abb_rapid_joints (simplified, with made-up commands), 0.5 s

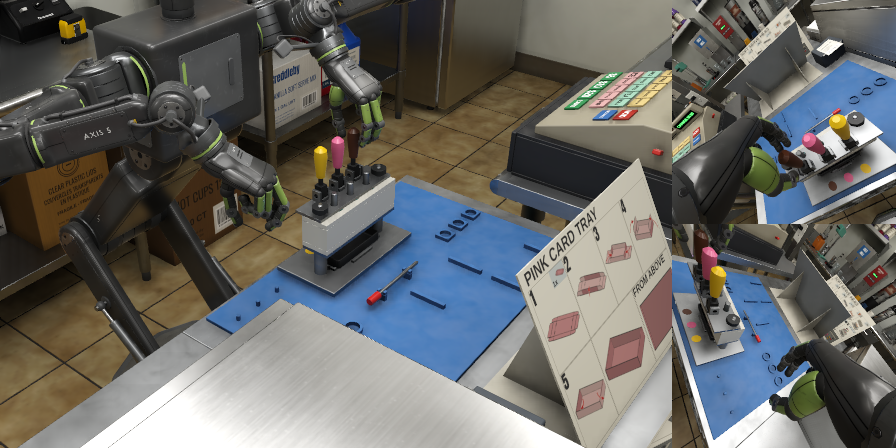R joints 106 74 -89 120 94 -66 14, 430 -250 221, 0 1 -100, 83 56 0, 35, tips 15 22 124, 24 72 125, 6 72 126, -10 40 66, -22 39 59. L joints 114 31 -90 126 76 -91 95, 401 52 239, 3 -1 -100, -100 1 -3, 37, tips 15 -21 124, 24 -73 126, 6 -73 125, -10 -40 65, -21 -39 57. Torso joints 381. Base. Camera 1179 -1021 908, -51 67 -55, 79 61 0
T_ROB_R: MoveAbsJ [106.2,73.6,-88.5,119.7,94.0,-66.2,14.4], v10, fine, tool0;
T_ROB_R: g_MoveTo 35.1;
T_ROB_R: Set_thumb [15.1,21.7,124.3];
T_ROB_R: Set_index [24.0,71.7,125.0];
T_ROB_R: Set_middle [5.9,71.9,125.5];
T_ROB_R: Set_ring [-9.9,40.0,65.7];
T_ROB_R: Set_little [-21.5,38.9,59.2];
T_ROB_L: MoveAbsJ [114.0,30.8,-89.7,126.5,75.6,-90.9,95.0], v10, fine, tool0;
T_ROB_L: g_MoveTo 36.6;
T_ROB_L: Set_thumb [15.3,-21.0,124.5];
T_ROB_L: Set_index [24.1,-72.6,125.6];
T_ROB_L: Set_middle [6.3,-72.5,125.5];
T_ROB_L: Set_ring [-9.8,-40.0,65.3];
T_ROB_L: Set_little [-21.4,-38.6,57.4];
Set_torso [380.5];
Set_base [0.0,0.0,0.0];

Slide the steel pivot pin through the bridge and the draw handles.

T_ROB_R: MoveAbsJ [103.4,61.8,-91.4,116.3,83.5,-65.9,31.7], v150, fine, tool0;
T_ROB_R: g_MoveTo 18.3;
T_ROB_R: Set_thumb [15.4,34.3,121.4];
T_ROB_R: Set_index [23.2,65.4,123.8];
T_ROB_R: Set_middle [5.9,63.6,123.5];
T_ROB_R: Set_ring [-9.9,41.0,63.5];
T_ROB_R: Set_little [-20.6,38.9,58.0];
T_ROB_L: MoveAbsJ [117.7,35.0,-86.1,124.1,81.4,-90.7,86.2], v100, fine, tool0;
T_ROB_L: g_MoveTo 36.5;
T_ROB_L: Set_thumb [15.4,-21.1,124.5];
T_ROB_L: Set_middle [6.3,-72.9,125.6];
T_ROB_L: Set_ring [-9.9,-39.9,66.0];
T_ROB_L: Set_little [-21.4,-38.6,59.4];
Set_torso [381.4];
